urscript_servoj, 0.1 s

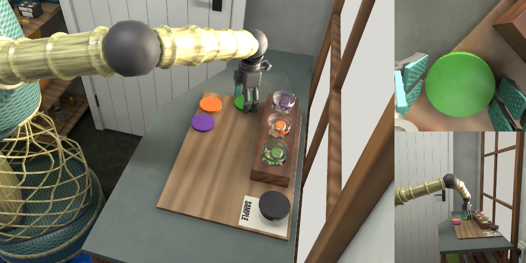R joints 118 43 42 84 115 66 39, 847 -391 829, 1 0 -100, -21 -98 0, 86. Torso joints 532. Camera 301 -1176 1631, 29 64 -71, 91 -41 1
servoj([2.0518, 0.7553, 0.7312, 1.4623, 1.9994, 1.1455, 0.6743])
rq_move(60)
set_torso([0.532])

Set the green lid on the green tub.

rq_move(92)
